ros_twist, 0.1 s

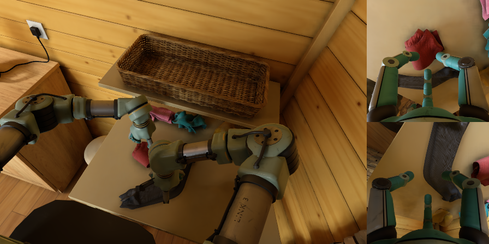R 398 -85 112, 5 -4 -100, 95 31 3, 64, tips 0 -40 147, 35 20 147, -34 20 146. L 557 65 111, 12 1 -99, 98 -14 12, 40, tips 0 28 146, 24 -14 146, -24 -14 146. Base. Camera 118 -174 874, 60 13 -79, 29 -95 7

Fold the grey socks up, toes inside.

right_twist: {linear: {x: -0.064, y: 0.151, z: -0.029}, angular: {x: -0.01, y: 0.00, z: -0.49}}
right_gripper: {position: 0.064}
right_thumb: {thumb_x: 0.000, thumb_y: 0.000, thumb_z: 0.000}
right_index: {index_x: 0.000, index_y: 0.000, index_z: 0.000}
right_middle: {middle_x: 0.000, middle_y: 0.000, middle_z: 0.000}
left_twist: {linear: {x: 0.000, y: 0.000, z: 0.000}, angular: {x: 0.00, y: 0.00, z: 0.00}}
left_gripper: {position: 0.040}
left_thumb: {thumb_x: 0.000, thumb_y: 0.000, thumb_z: 0.000}
left_index: {index_x: 0.000, index_y: 0.000, index_z: 0.000}
left_middle: {middle_x: 0.000, middle_y: 0.000, middle_z: 0.000}
cmd_vel: {linear: {x: 0.000, y: 0.000}, angular: {z: 0.00}}
